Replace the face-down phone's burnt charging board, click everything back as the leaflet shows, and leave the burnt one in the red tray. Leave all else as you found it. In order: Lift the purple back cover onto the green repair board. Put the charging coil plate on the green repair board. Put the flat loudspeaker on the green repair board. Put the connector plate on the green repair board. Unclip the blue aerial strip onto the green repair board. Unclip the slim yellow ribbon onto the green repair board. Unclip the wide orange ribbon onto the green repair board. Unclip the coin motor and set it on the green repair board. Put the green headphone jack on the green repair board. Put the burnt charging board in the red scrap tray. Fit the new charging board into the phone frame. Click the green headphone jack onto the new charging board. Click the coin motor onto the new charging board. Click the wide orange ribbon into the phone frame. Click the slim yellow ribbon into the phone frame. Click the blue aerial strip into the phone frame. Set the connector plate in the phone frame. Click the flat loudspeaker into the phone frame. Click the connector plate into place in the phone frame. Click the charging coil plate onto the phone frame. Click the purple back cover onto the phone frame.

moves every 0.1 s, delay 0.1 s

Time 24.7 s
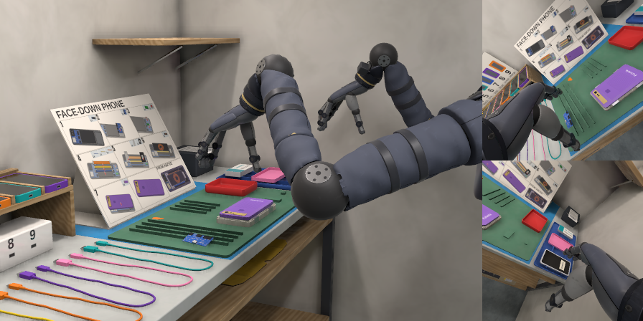C512 R568565673500600500414500551096t515488623i521606624m504606625r487607622l472604602e638579670 L495569573500600500586500449096t515512623i521394624m504394625r488393622l472396602e532563494

hold
B499500504
B498500514
B497500529
R499499498 L500500498 B495500543
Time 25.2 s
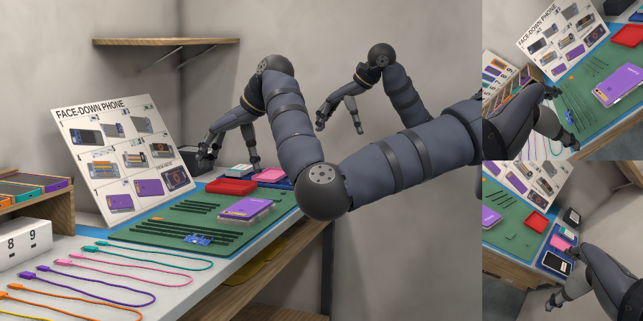C512 R566565671500600500413500549096t515488623i521606624m504606625r487607622l472604602e636579669 L495569569500600500587500451096t515512623i521394624m504394625r488393622l472396602e533563492

L499500497 B493500555
R499499498 L500500497 B491500565
B491499572
B490499575
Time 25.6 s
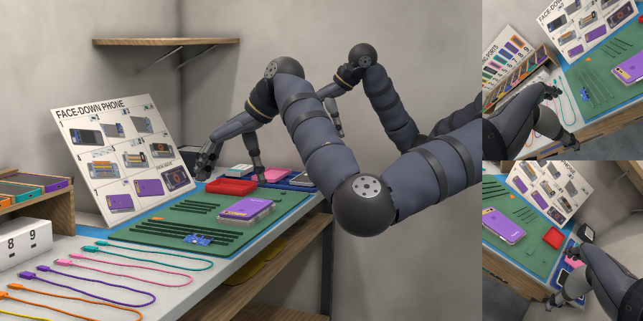C512 R546565650500600500405500531096t515488623i521606624m504606625r487607622l472604602e615579662 L498569536500600500595500469096t515512623i521394624m504394625r488393622l472396602e551563466

R500500499 B490499575
B490499573
L501499500 B491499569
B492499561
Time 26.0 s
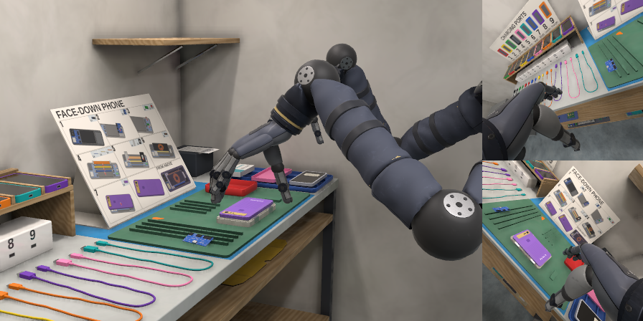C512 R532565626500600500401500512096t515488623i521606624m504606625r487607622l472604602e599579653 L506569505500600500599500488096t515512623i521394624m504394625r488393622l472396602e569563449

B494500550
R500500502 L500500502 B495500538
B497500524
L499500502 B500500511
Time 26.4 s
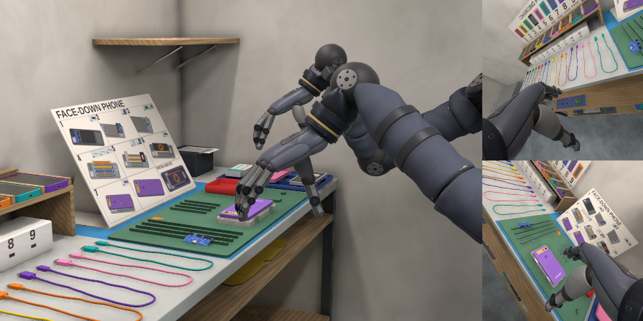C512 R525565607500600500400500497096t515488623i521606624m504606625r487607622l472604602e585579641 L517569483500600500600500503096t515512623i521394624m504394625r488393622l472396602e590563435

R501500502 L499500502 B508500507
R500501502 B520500515
B535501528
R495502497 L496503497 B547501538
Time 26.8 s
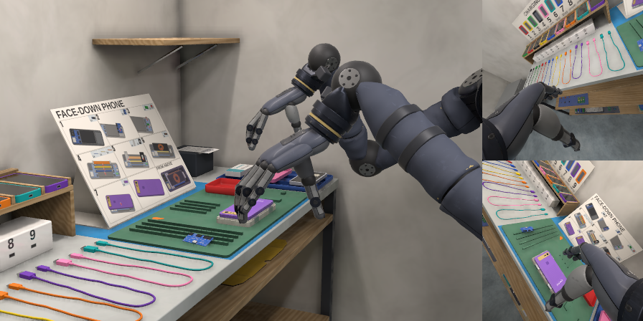C512 R518564603500600500400499494096t515488623i521606624m504606625r487607622l472604602e580579639 L514568479500600500600500506096t515512623i521394624m504394625r488393622l472396602e588563434

B556502544
B560503548
B561503549
B557502544
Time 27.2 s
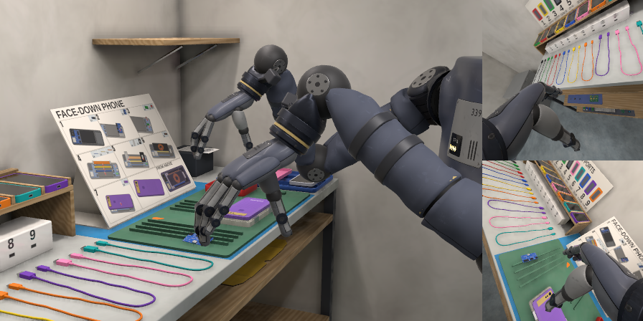C512 R487565580500600500402500481096t515488623i521606624m504606625r487607622l472604602e546579626 L500569457500600500598500519096t515512623i521394624m504394625r488393622l472396602e581563423

B550502538
B539501531
B526501520
R504498502 L503497502 B511500508
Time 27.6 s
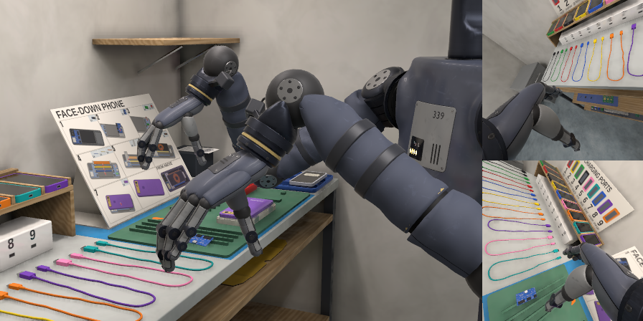C512 R464565560501600500404501471096t515488623i521606624m504606625r487607622l472604602e516579610 L490569438500600500596499529096t515512623i521394624m504394625r488393622l472396602e574563413

R504498503 L503497503 B503500494
B503500479
B506500465
R497502501 L496502501 B509500453
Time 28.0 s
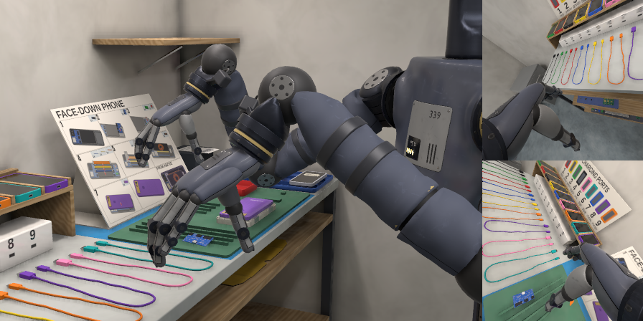C512 R464564564500600500404500473096t515488623i521606624m504606625r487607622l472604602e513579610 L486568442500600500596500527096t515512623i521394624m504394625r488393622l472396602e570563412

R498502502 B511500442
L499499502 B513499433
B514499427
B515499425
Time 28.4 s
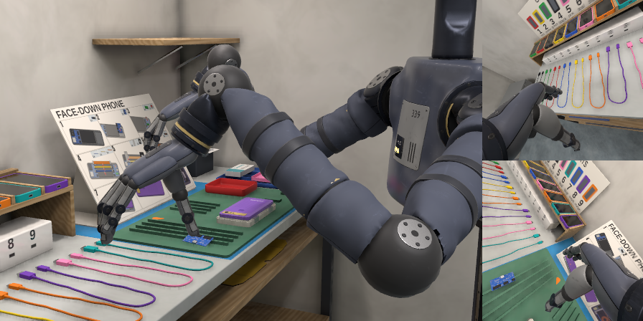C512 R466565589500600500400500491096t515488623i521606624m504606625r487607622l472604602e522579625 L465569465500600500600500509096t515512623i521394624m504394625r488393622l472396602e545563420

B515499425
R500500500 L500500500 B514499426
B513499431
B512499439
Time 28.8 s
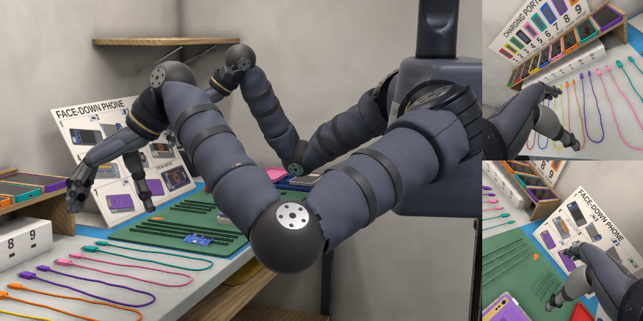C512 R476565622500600500401500515096t515488623i521606624m504606625r487607622l472604602e542579644 L445569502500600500599500485096t515512623i521394624m504394625r488393622l472396602e508563442

L501499499 B510500450
R499499498 B507500462
L500500497 B505500475
B503500488
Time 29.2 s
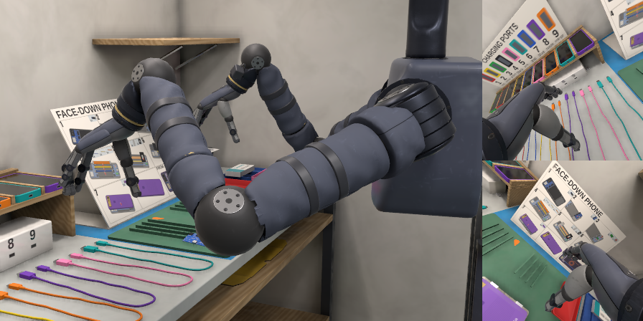C512 R484565637500600500404500527096t515488623i521606624m504606625r487607622l472604602e552579651 L439569521500600500596500473096t515512623i521394624m504394625r488393622l472396602e494563454

R500500498 L501500498
hold
hold
hold
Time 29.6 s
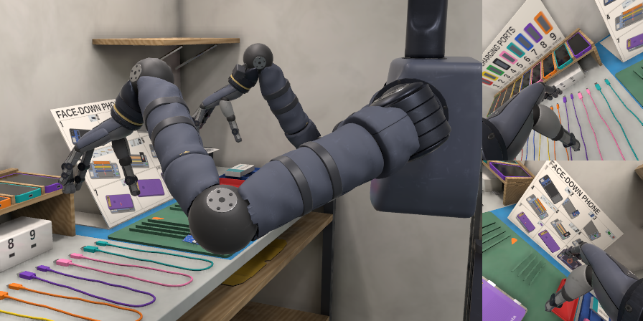C512 R484565637500600500404500528096t515488623i521606624m504606625r487607622l472604602e552579651 L439569522500600500596500472096t515512623i521394624m504394625r488393622l472396602e494563454

hold
hold
R500496500e500496500 L500496500e500496500
R500488500e500488500 L500488500e500488500
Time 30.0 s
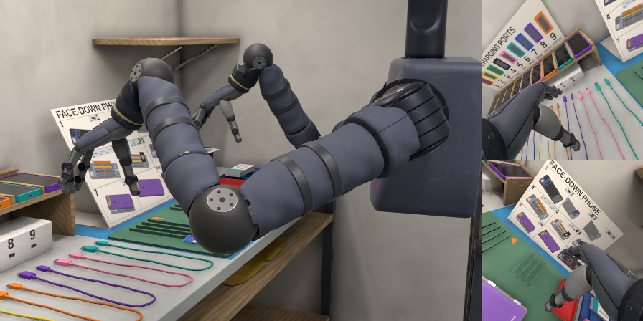C512 R484565637500600500404500528096t515488623i521606624m504606625r487607622l472604602e552579651 L439569522500600500596500473096t515512623i521394624m504394625r488393622l472396602e494563454

R500479500e499480500 L500479500e500480500
R501474500e498476500 L501474500e499477501
R501473500e497475500 L501473500e499476501
R500476500e499477500 L500476500e499477500
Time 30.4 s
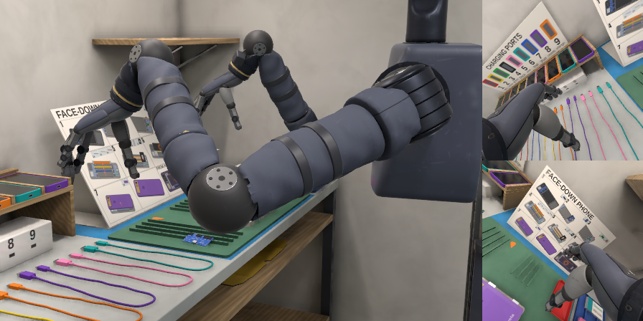C512 R484554637500600500404500528096t515488623i521606624m504606625r487607622l472604602e551569651 L439558522500600500596500472096t515512623i521394624m504394625r488393622l472396602e493553454

R500479500e500478500 L500478500e500478500
R500481500e501480500 L500480500e501480500
R500485500e504483500 L500485500e502482498
Re504491500
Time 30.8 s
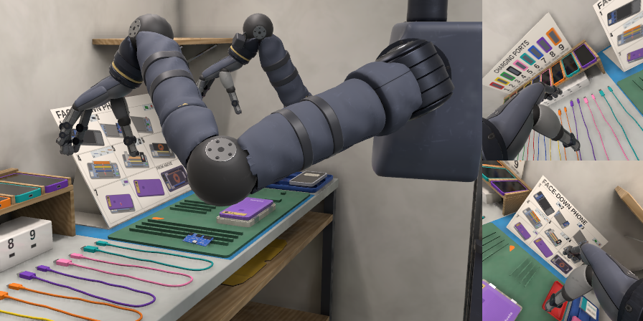C512 R484546637500600500404500528096t515488623i521606624m504606625r487607622l472604602e551562651 L439550522500600500596500472096t515512623i521394624m504394625r488393622l472396602e493546454

hold
R500500500 L500500500
hold
hold
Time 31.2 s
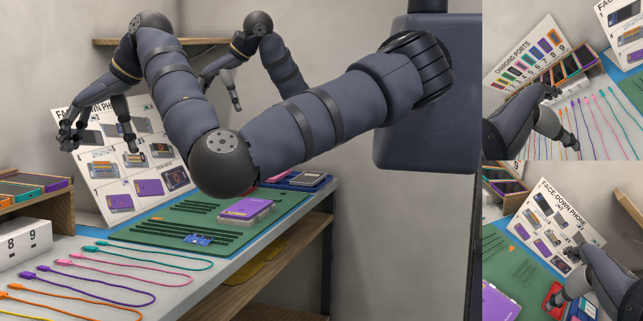C512 R484546637500600500404500528096t515488623i521606624m504606625r487607622l472604602e552560651 L439549522500600500596500473096t515512623i521394624m504394625r488393622l472396602e494543454

hold
Lr500502500
L500500500i501500500m501500500r500520501l501508504
Li502500500r501551487l503537506
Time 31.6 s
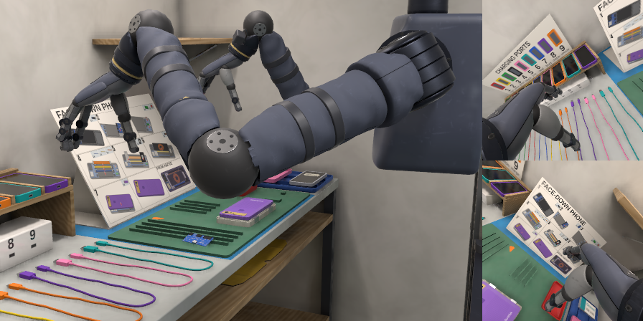C512 R484545637500600500404500528096t515488623i521606624m504606625r487607622l472604602e552560651 L439549522500600500596500473096t515512623i521394624m504394625r488395622l472396602e494543454

Li502500500m502500500r502562457l507561486
Lr502541448l506553460
Lr502514463l505526456
Lr501501487
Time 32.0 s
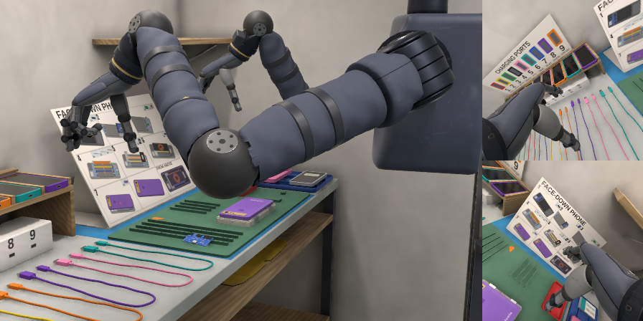C512 R484545637500600500404500528096t515488623i521606624m504606625r487607622l472604602e552560651 L439549522500600500596500473096t515512623i523394624m506394625r490460576l479461579e494543454

hold
Lr500500498
Ri499500500m500493500r500499500 Ll500500498
Ri497500500m500467494r500480501l501492504 Lr500500498
Ri495500500m501445473r501448487l503463506 Lr500500498l500500498
